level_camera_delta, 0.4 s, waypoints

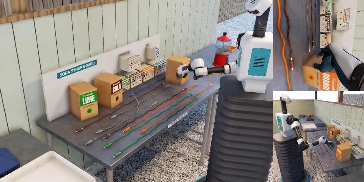R 357 943 2174, 3 75 66, -100 -1 6, 11, tips 15 28 125, 15 65 126, 6 44 74, -10 40 66, -21 39 59. Base. Camera 1053, 0 44 90, 100 -1 0

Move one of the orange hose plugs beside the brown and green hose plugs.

R598511550501551501501i499500500m500500500r500500500l500500500 B500500500
